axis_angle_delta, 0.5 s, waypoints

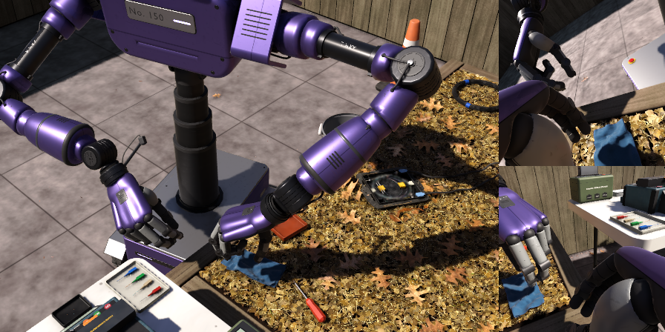R 531 232 654, -36 50 -79, 82 57 0, 27, tips 26 55 218, 42 108 220, 11 109 220, -17 70 116, -37 68 104. L 502 472 635, 3 0 -100, -21 98 0, 69, tips 26 -34 218, 42 -129 219, 11 -129 219, -17 -70 116, -37 -69 104. Camera 1665 1085 2066, -69 -35 -63, -45 89 0

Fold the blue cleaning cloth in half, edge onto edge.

right position: 0.0 0.0 0.0; gripper: 2.8; thumb: 0.0 -0.1 0.0; ring: 0.0 0.0 0.0; little: 0.1 0.0 0.0
left position: -0.4 0.3 -0.5; rotation: 0.00 0.09 -1.00 2.4; gripper: 4.5; thumb: 0.0 -1.2 0.0; index: 0.0 1.1 0.0; middle: 0.0 1.2 0.0; ring: 0.0 0.0 0.0; little: 0.0 0.0 0.0
